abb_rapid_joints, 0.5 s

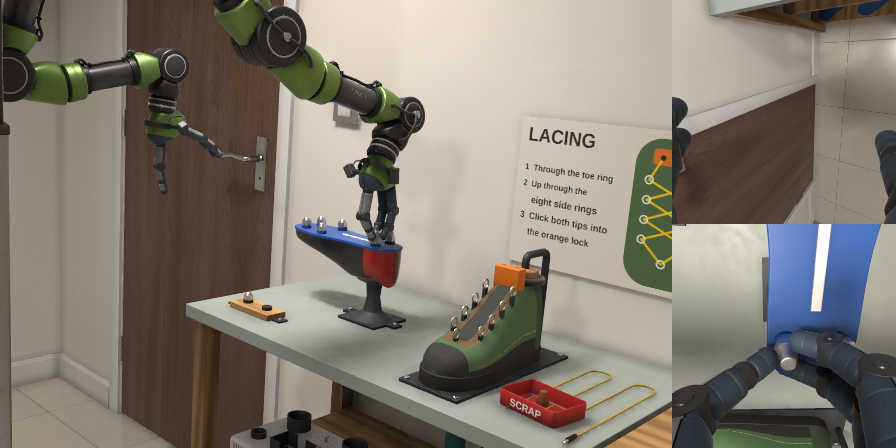R joints -10 41 33 -10 -110 -15, 611 -147 969, 5 1 -100, 91 41 5, 7, tips 0 -13 145, 12 12 146, -12 11 146. L joints 9 -24 126 0 -110 0, 362 263 1037, 53 8 -85, -84 -13 -53, 126, tips 0 75 145, 12 -74 147, -12 -74 147. Torso joints 845. Base. Camera -214 -1496 1287, 47 86 -19, 88 -47 6
T_ROB_R: MoveAbsJ [-9.7,40.7,33.1,-9.8,-109.8,-14.6], vmax, fine, tool0;
T_ROB_R: g_MoveTo 7.0;
T_ROB_R: Set_thumb [0.0,-12.6,145.2];
T_ROB_R: Set_index [11.5,12.0,146.1];
T_ROB_R: Set_middle [-11.5,11.0,145.9];
T_ROB_L: MoveAbsJ [8.7,-24.0,126.1,0.1,-109.9,-0.1], vmax, fine, tool0;
T_ROB_L: g_MoveTo 126.1;
T_ROB_L: Set_thumb [0.0,75.2,145.4];
T_ROB_L: Set_index [11.5,-74.1,146.5];
T_ROB_L: Set_middle [-11.5,-74.1,146.5];
Set_torso [845.0];
Set_base [0.0,0.0,0.0];

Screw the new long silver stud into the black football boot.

T_ROB_R: MoveAbsJ [-3.0,36.2,41.0,28.6,-103.4,48.4], vmax, fine, tool0;
T_ROB_R: g_MoveTo 0.0;
T_ROB_R: Set_thumb [0.0,-6.2,143.0];
T_ROB_R: Set_index [11.5,9.6,145.5];
T_ROB_R: Set_middle [-11.5,9.1,145.4];
T_ROB_L: MoveAbsJ [8.7,-24.0,126.1,0.1,-109.9,0.0], vmax, fine, tool0;
Set_base [0.1,-0.1,0.0];
